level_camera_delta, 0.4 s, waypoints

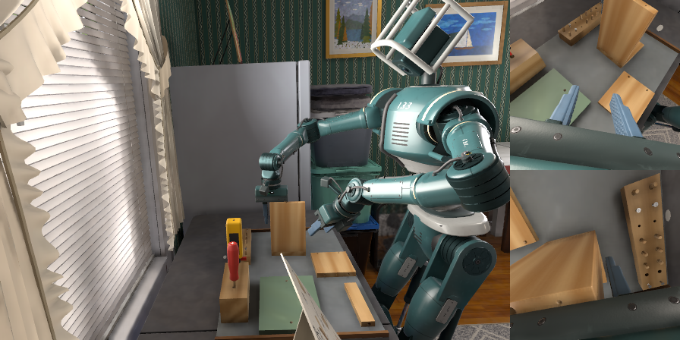R 42 475 1223, 1 100 -1, -100 1 9, 32. L 169 422 993, -40 71 58, 86 7 50, 48. Base. Camera 1351, -1 23 97, 100 4 0

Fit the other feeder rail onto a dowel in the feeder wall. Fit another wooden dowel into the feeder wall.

R500463500500499500500 L539559432436520478500 B499500500
